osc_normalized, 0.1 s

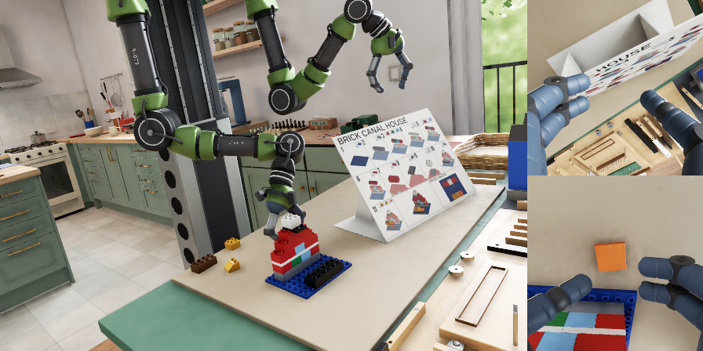R 331 -91 52, 0 0 -100, -9 100 0, 37, tips 0 -28 130, 12 27 131, -12 27 131. L 439 320 376, 0 0 -100, 69 72 0, 46, tips 0 32 146, 12 -30 146, -12 -31 147. Base. Camera 968 -731 467, -71 66 -25, 71 69 -17

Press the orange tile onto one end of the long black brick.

[0.000, -0.001, -0.060, 0.000, 0.000, 0.000, 0.40, 0.000, 0.000, 0.000, 0.000, 0.000, 0.000, 0.000, 0.000, 0.000, 0.000, 0.000, 0.000, 0.000, 0.000, 0.000, 0.28, 0.000, 0.000, 0.000, 0.000, 0.000, 0.000, 0.000, 0.000, 0.000, 0.000, 0.000, 0.000]
